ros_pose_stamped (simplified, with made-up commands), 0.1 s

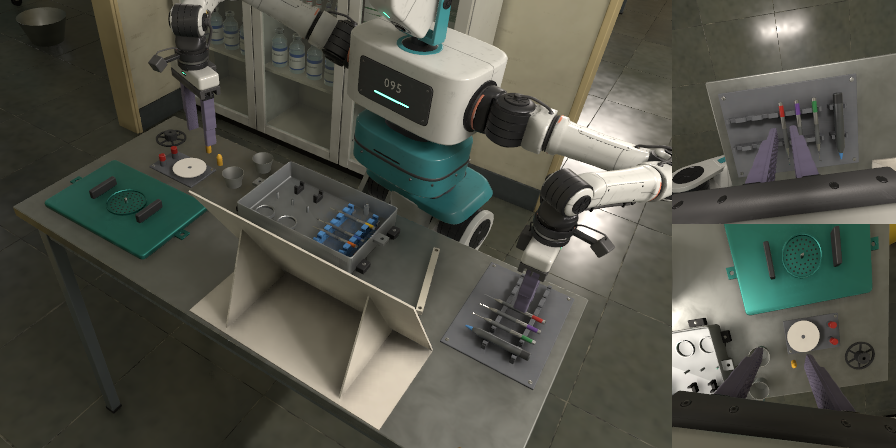R 456 -294 986, 0 0 -100, -12 -99 0, 70. L 278 466 903, 0 0 -100, 98 19 0, 20. Base. Camera 1078 686 1714, -56 -50 -66, -70 72 5
right_pose: {position: {x: 0.4557, y: -0.2936, z: 0.9855}, orientation: {x: 0.998, y: -0.058, z: 0.000, w: 0.001}}
right_gripper: {position: 0.0697}
left_pose: {position: {x: 0.2782, y: 0.4661, z: 0.9032}, orientation: {x: -0.636, y: -0.772, z: 0.000, w: 0.002}}
left_gripper: {position: 0.0204}
base: {forward: 0.0000, left: 0.0000, turn_left: 0.000}

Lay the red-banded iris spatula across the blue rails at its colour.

right_pose: {position: {x: 0.4557, y: -0.2936, z: 0.9855}, orientation: {x: 0.998, y: -0.058, z: 0.001, w: 0.001}}
left_pose: {position: {x: 0.2784, y: 0.4657, z: 0.8952}, orientation: {x: -0.636, y: -0.772, z: 0.000, w: 0.002}}
